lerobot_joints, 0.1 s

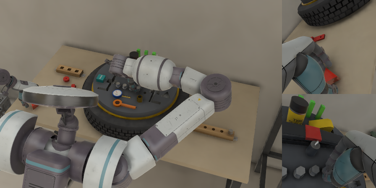R joints 147 39 -101 125 69 -99 114, 678 -96 189, 2 -1 -100, 86 -51 3, 3, tips 22 42 153, 24 75 155, 9 56 79. L joints 130 101 -102 123 103 -49 -30, 533 460 33, 0 -1 -100, -72 70 0, 50, tips 22 -22 153, 30 -93 154, 6 -93 154. Torso joints 260. Base. Camera -501 -511 1359, 68 23 -70, 32 -95 0
{"right_j1.pos": 147.2, "right_j2.pos": 38.8, "right_j3.pos": -101.2, "right_j4.pos": 124.6, "right_j5.pos": 68.7, "right_j6.pos": -98.8, "right_j7.pos": 114.0, "right_grip.pos": 3, "right_thumb_x.pos": 22.0, "right_thumb_y.pos": 41.7, "right_thumb_z.pos": 153.3, "right_index_x.pos": 24.3, "right_index_y.pos": 74.9, "right_index_z.pos": 155.1, "right_middle_x.pos": 8.6, "right_middle_y.pos": 55.7, "right_middle_z.pos": 78.8, "left_j1.pos": 129.9, "left_j2.pos": 101.0, "left_j3.pos": -102.2, "left_j4.pos": 122.5, "left_j5.pos": 102.5, "left_j6.pos": -48.9, "left_j7.pos": -30.0, "left_grip.pos": 42, "left_thumb_x.pos": 21.5, "left_thumb_y.pos": -22.1, "left_thumb_z.pos": 152.9, "left_index_x.pos": 30.1, "left_index_y.pos": -92.9, "left_index_z.pos": 154.2, "left_middle_x.pos": 6.2, "left_middle_y.pos": -93.0, "left_middle_z.pos": 154.1, "t1.pos": 260.5, "forward.pos": 0.0, "left.pos": 0.0, "turn_left.pos": 0.0}

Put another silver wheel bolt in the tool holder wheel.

{"right_j1.pos": 147.4, "right_j2.pos": 38.7, "right_j3.pos": -102.0, "right_j4.pos": 124.7, "right_j5.pos": 68.5, "right_j6.pos": -98.2, "right_j7.pos": 114.3, "right_grip.pos": 0, "right_thumb_x.pos": 25.2, "right_thumb_y.pos": 58.7, "right_thumb_z.pos": 148.2, "right_index_x.pos": 26.6, "right_index_y.pos": 59.1, "right_index_z.pos": 150.1, "right_middle_x.pos": 8.6, "right_middle_y.pos": 55.8, "right_middle_z.pos": 78.9, "left_j1.pos": 129.9, "left_j2.pos": 100.9, "left_j3.pos": -102.2, "left_j4.pos": 122.5, "left_j5.pos": 102.5, "left_j6.pos": -48.9, "left_j7.pos": -30.0, "left_grip.pos": 43, "left_thumb_x.pos": 21.7, "left_thumb_y.pos": -21.7, "left_thumb_z.pos": 152.7, "left_index_x.pos": 30.1, "left_index_y.pos": -92.8, "left_index_z.pos": 154.2, "left_middle_x.pos": 6.1, "left_middle_y.pos": -93.1, "left_middle_z.pos": 154.0, "t1.pos": 260.7, "forward.pos": 0.0, "left.pos": 0.0, "turn_left.pos": 0.0}
